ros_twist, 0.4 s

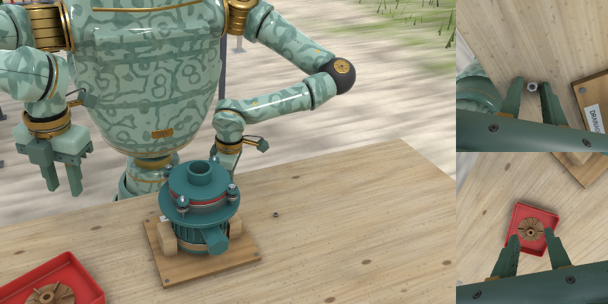R 458 -254 240, -1 0 -100, 61 79 -1, 36. L 310 127 12, 1 0 -100, 79 -61 0, 26. Base. Camera 1072 -221 720, -74 34 -58, 39 92 4

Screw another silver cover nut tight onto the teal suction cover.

right_twist: {linear: {x: 0.000, y: 0.000, z: 0.000}, angular: {x: 0.00, y: 0.00, z: 0.00}}
right_gripper: {position: 0.036}
left_twist: {linear: {x: 0.000, y: 0.000, z: 0.000}, angular: {x: -0.01, y: -0.01, z: 0.00}}
left_gripper: {position: 0.000}
cmd_vel: {linear: {x: 0.000, y: 0.000}, angular: {z: 0.000}}
